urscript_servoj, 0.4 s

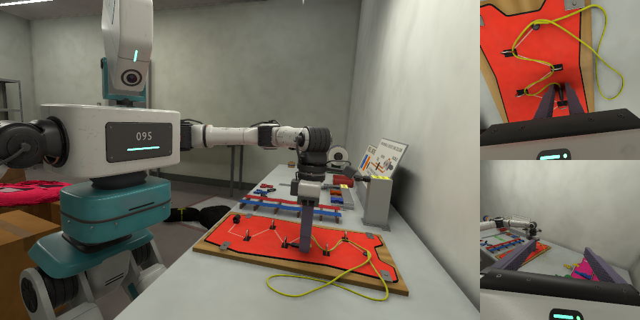R joints -1 61 74 111 -53 89 -14, 321 -396 1177, 71 69 -12, 69 -72 -3, 128. L joints 94 29 -90 77 -87 92 63, 544 165 830, 0 0 -100, 26 -97 0, 27. Torso joints 233. Base. Camera 730 -454 1131, -52 84 -16, 84 54 5
servoj([-0.0250, 1.0677, 1.2952, 1.9451, -0.9304, 1.5606, -0.2449]) # right
rq_move(0) # right
servoj([1.6366, 0.5089, -1.5740, 1.3458, -1.5167, 1.6118, 1.0964]) # left
rq_move(202) # left
set_torso([0.233])
set_base([0.000, 0.000, 0.0000])

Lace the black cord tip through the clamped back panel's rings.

servoj([1.6368, 0.5132, -1.5737, 1.3585, -1.5165, 1.6117, 1.1047]) # left
rq_move(255) # left
